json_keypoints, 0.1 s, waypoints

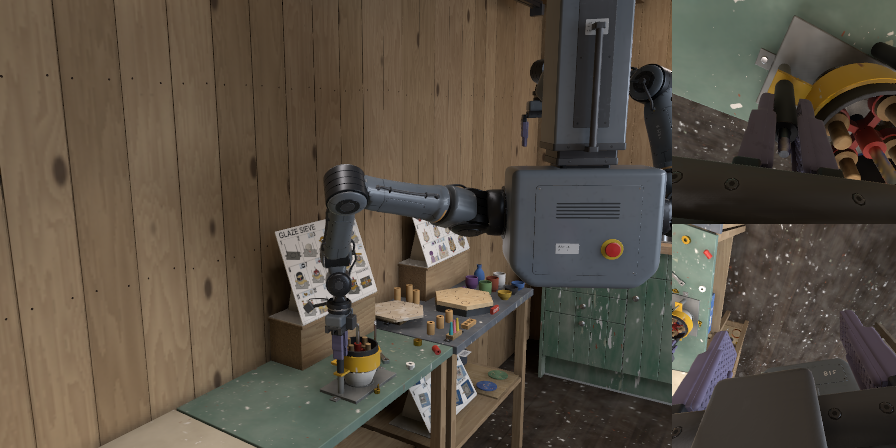R 392 5 693, 0 0 -100, 0 -100 0, 94. L 79 588 130, 0 0 -100, 97 -24 0, 19. Base. Camera -1389 366 774, 97 15 -18, 15 -99 -2
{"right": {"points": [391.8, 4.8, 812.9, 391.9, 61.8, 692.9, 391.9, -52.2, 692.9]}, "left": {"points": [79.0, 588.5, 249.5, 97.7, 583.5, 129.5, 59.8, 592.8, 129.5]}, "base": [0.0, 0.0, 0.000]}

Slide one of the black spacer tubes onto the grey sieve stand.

{"right": {"points": [392.0, 4.7, 812.8, 392.0, 61.7, 692.8, 392.0, -52.3, 692.8]}, "left": {"points": [78.9, 588.0, 249.3, 102.8, 581.9, 129.3, 55.2, 593.6, 129.2]}, "base": [-0.2, 0.0, 0.000]}
